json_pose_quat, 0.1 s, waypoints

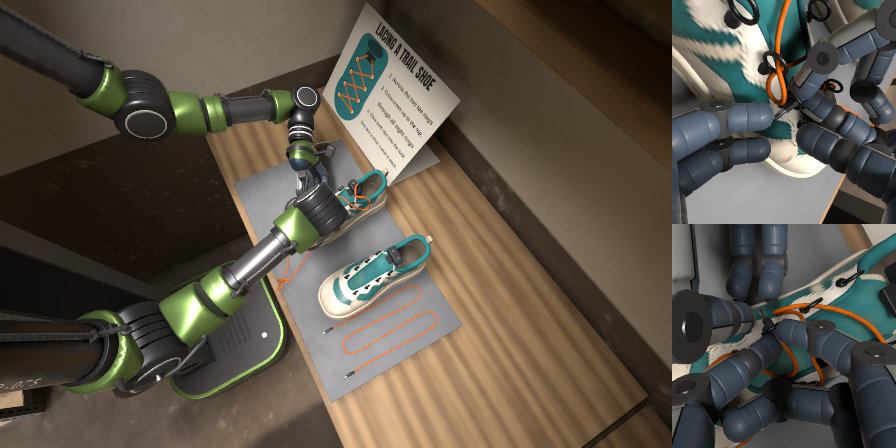R 500 -32 102, 49 32 -81, 84 -43 33, 0, tips 0 -10 145, 12 4 144, -12 -21 97. L 497 0 93, -7 -68 -73, -69 -50 53, 14, tips 0 16 129, 12 -15 130, -12 -15 130. Base. Camera 356 -367 800, 19 36 -91, 88 -47 0
{"right": {"position": [0.500, -0.032, 0.102], "rotation": [0.003, 0.790, 0.532, 0.305], "gripper": 0.000, "thumb": [0.000, -0.010, 0.145], "index": [0.012, 0.004, 0.144], "middle": [-0.012, -0.021, 0.097]}, "left": {"position": [0.497, 0.000, 0.093], "rotation": [0.349, 0.861, -0.355, 0.105], "gripper": 0.014, "thumb": [0.000, 0.016, 0.129], "index": [0.012, -0.015, 0.130], "middle": [-0.012, -0.015, 0.130]}, "base": [0.000, 0.000, 0.000]}

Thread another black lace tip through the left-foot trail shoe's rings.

{"right": {"position": [0.499, -0.032, 0.100], "rotation": [0.002, 0.791, 0.529, 0.306], "thumb": [0.000, -0.008, 0.146], "index": [0.012, -0.005, 0.140], "middle": [-0.012, -0.022, 0.097]}, "left": {"position": [0.497, -0.007, 0.087], "rotation": [0.344, 0.864, -0.355, 0.098]}, "base": [-0.001, 0.000, 0.001]}
